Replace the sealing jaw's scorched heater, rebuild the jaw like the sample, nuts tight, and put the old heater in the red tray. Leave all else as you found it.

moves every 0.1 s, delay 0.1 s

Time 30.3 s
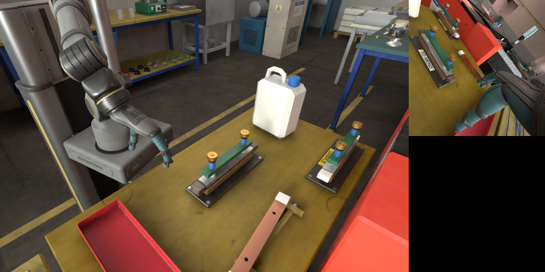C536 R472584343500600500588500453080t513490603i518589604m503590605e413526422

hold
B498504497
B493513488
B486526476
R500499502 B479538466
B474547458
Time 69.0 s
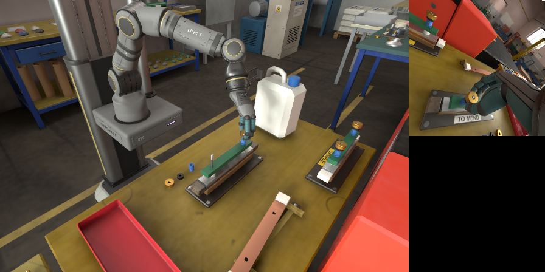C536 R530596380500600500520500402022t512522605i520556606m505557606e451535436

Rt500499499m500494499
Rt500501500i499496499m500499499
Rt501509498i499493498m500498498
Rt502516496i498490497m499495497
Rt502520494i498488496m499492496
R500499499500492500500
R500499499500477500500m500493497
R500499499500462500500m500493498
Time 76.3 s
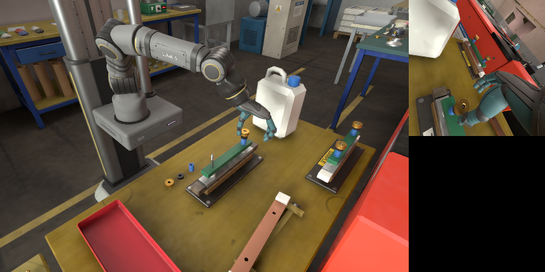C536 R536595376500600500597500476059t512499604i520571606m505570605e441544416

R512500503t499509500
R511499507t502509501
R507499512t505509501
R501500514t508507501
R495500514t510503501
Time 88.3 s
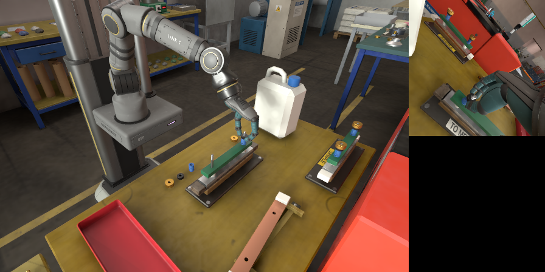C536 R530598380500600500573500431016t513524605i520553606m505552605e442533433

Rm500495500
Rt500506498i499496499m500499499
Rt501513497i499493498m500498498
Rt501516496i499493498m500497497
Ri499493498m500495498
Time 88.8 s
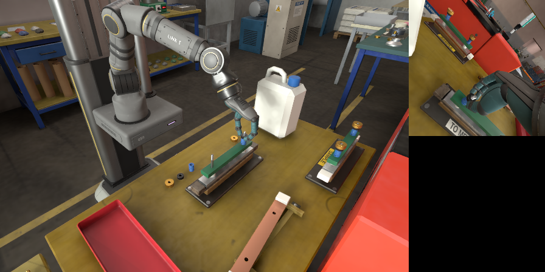C536 R530598380500600500573500431012t513526604i520552606m505550605e442533433

R500494500
R500484500t502513497i499492498
R499473501
R497464505
R493471514
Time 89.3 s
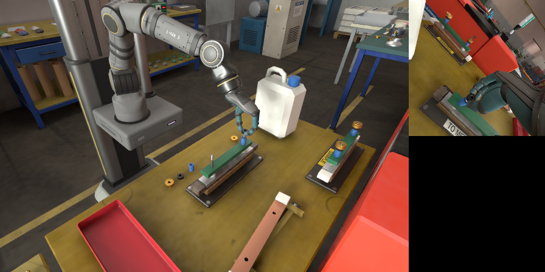C536 R530592380500600500573500431011t512526605i521552606m505550605e442532434

R486489528
R482513538
R480533541
R482548537
R484557531
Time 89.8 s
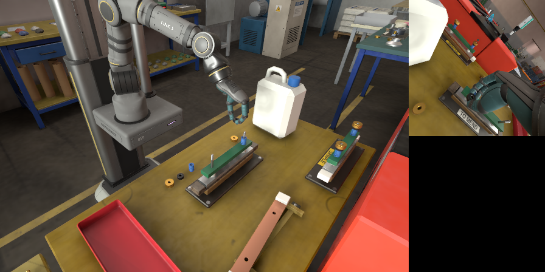C536 R524593393500600500573500431011t512527605i521552606m505550605e437528445

R488560523
R492559515
R496551509
R498540504
R499526502
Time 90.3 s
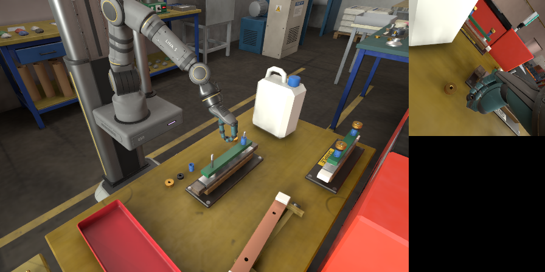C536 R520617401500600500573500431011t512527605i521552606m505550605e438528446

R500515500t503512496i498491497m500496498
hold
hold
Rt503514496
Rt503516495i498490496m500495498
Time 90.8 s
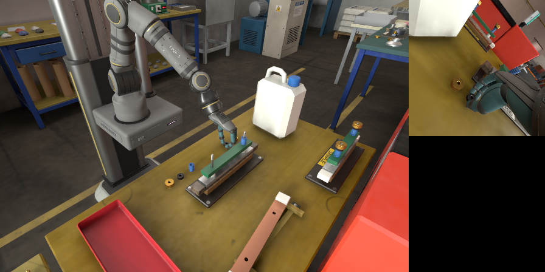C536 R520622402500600500573500431012t513526605i521552606m505549605e441529443

Rt503517494
Rt503518494i498489496m499494497
Rt502513496i498492497m499496498
Rt501504499i499497499m500499499
R500500499500500500500t500499500i500501500m501501500
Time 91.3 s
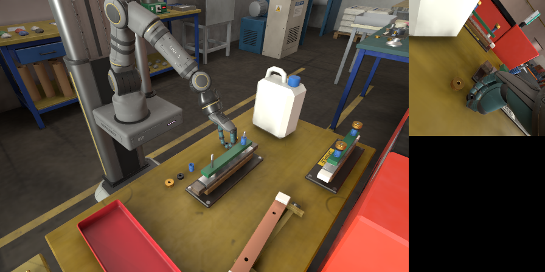C536 R520622402500600500573500431011t513526605i521552606m505549605e441529443

Rt500498500i500501500m501502500
Rt500498500i500502500m500502500
Rt500497500i500502500m500502500
Rt500494500i500506500m500507500
Rt500491500i500508500m500508501
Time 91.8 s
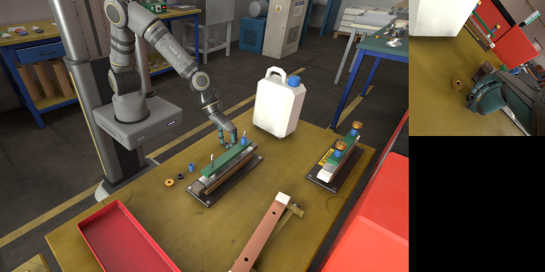C536 R520622401500600500573500431017t513524605i521554606m506552605e441529443

R499498500i499508500
R499490500t499494499i499506499
R500478499t499499500i499502500
R501461496t500502500i500499500
R503448493i500497500
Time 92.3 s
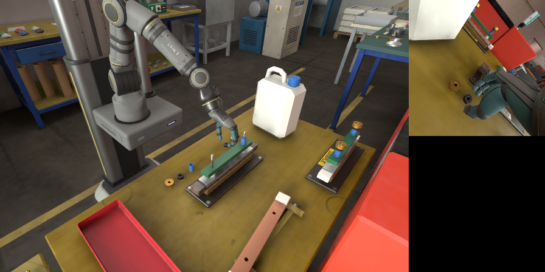C536 R520618401500600500573500431033t512516604i520563605m506560606e440528444

R507441486
R511442479
R515449468t500501500
R519458460e507509471
R520475456e512513462
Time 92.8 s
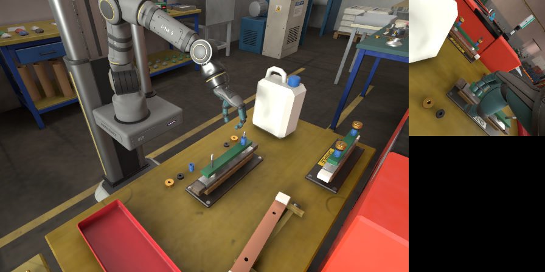C536 R524595393500600500573500431029t513518604i520560605m506560606e436527447

R519493459e514516462
R513514471
R507528484
R502530493
R500524498
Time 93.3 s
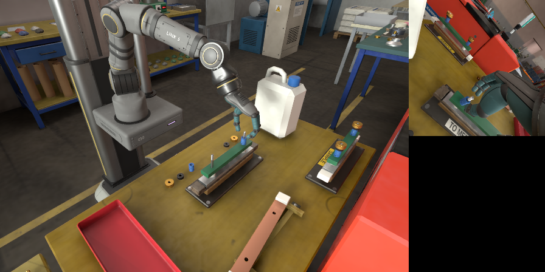C536 R530596380500600500573500431029t513518604i520560605m506560606e441533433

R500515500
R500507500
hold
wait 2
Rt500505500i500496500m500494499
hold
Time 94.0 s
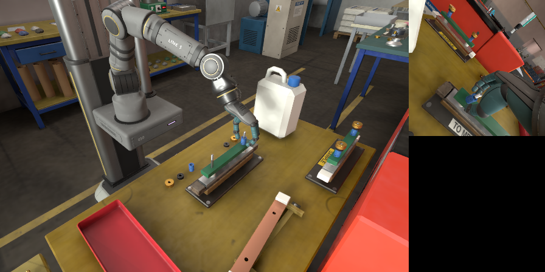C536 R530602380500600500573500431029t513518604i520560605m506560606e442533432

Ri500496500
Rt500504500i500496500m500495500
Rt500504500i500496500m500496500
Rt500504500i500496500m500496500
Rt500504500i500496500m500495500
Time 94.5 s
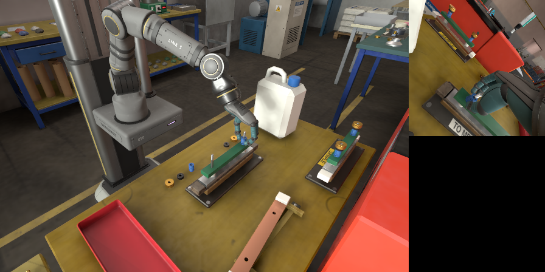C536 R530602380500600500573500431016t513525604i520554605m506552605e442533432

Rt500504500i500496500m500495500
Rt499500500i500496500m500499500
Rt500504499i500499500m500499499
Rt500510497i499497499m499497498
Rt502516495i499495498m499493497
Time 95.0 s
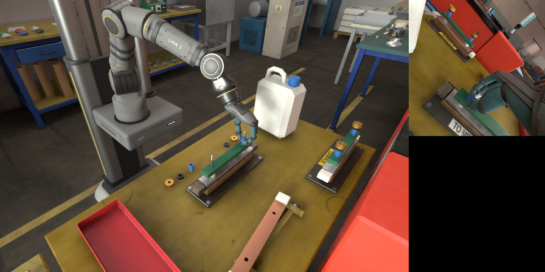C536 R530601380500600500573500431011t513526605i520550606m506549605e442533432

R500494499t501512496i499495498m499495498
R500483499i499494498m500494498
R500470499m500495498
R500460499
R496464503t501512496
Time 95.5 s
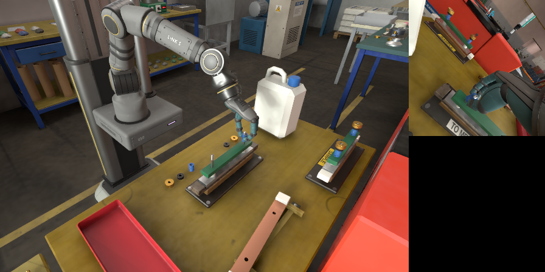C536 R530597380500600500573500431008t513528604i520550605m505547605e442533433

R489477508t501511497
R480499516
R471521524
R466539528
R466551528
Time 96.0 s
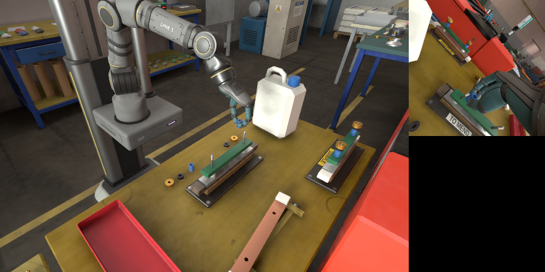C536 R525590385500600500573500431008t513529604i520551605m505547605e437529440

R471557523
R479559516
R487552510
R494541506
R497528503
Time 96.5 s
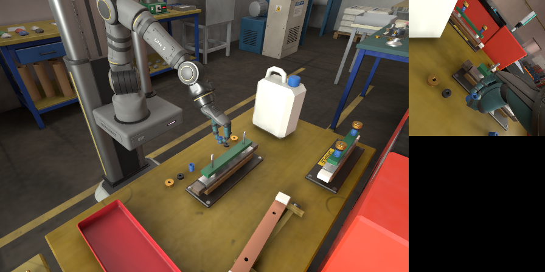C536 R513613394500600500573500431008t513529604i520551605m505547605e435527446

R499516501
R500508499
hold
hold
hold
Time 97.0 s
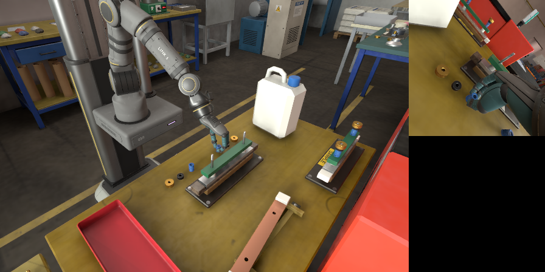C536 R513621394500600500573500431008t513529604i520551605m505547605e437528443

Rt500508498i499495499m500497499
R500501500t500503499i500498499m500499499
Rt500499500i500501500m500501500
Rt500499500m500501500
Rt500498500i500502500m500502500
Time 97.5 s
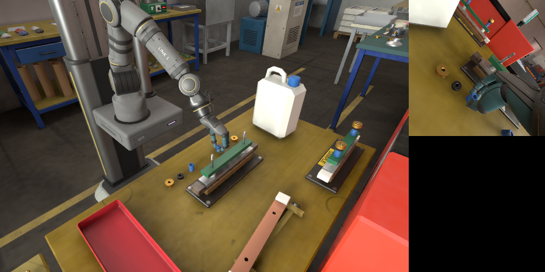C536 R513621394500600500573500431010t513527605i520552605m505548605e438528443

R499499499t500498500i500503500m500503500
R500498499t500494500i500506500m500508500
R500494499t500490500i500511500m500513500
R500483499t500490500m500513500
R500468497
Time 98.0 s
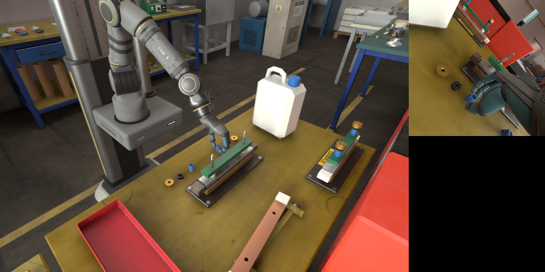C536 R513620394500600500573500431026t513520605i520560605m505558605e437528444

R501452491
R503442484i500501500
R506441471
R509448459
R511466447e504511462
